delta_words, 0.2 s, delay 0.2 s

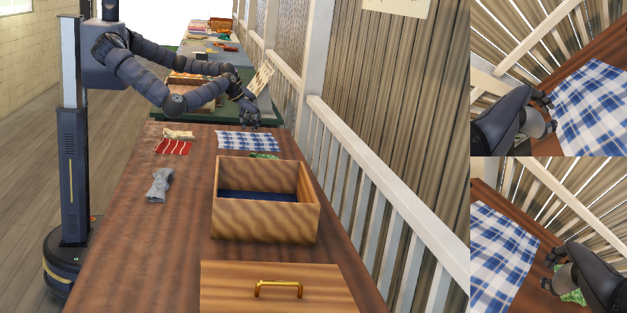R 103 574 2033, 0 100 0, 100 0 3, 21, tips 15 29 124, 24 65 125, 6 65 125, -10 40 66, -22 39 60. L 99 574 2271, 0 100 0, -100 0 -2, 21, tips 15 -29 124, 24 -65 125, 6 -65 125, -10 -40 66, -21 -39 59. Base. Camera 686, 3 33 94, 100 -8 0

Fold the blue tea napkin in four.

R down 4 away 3 tipaway 0 open 9t500493500i500507500m500507500l500500500 L left 1 down 4 away 3 tipaway 0 open 10t500508500i500493500m500493500r500500499l499500500 B500500500
